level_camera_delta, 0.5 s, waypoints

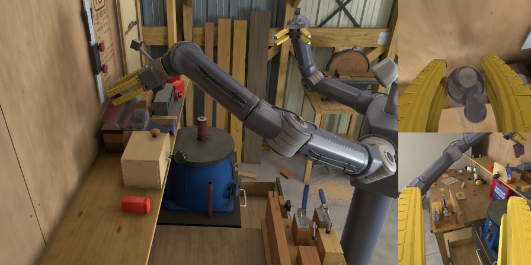R 398 421 1511, -34 7 -94, -93 11 34, 106. L -248 415 948, -88 47 9, 11 0 99, 47. Camera 1972, 0 50 86, 100 1 0

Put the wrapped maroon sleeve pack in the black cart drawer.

R489515483506500495500 L577478505507509501499
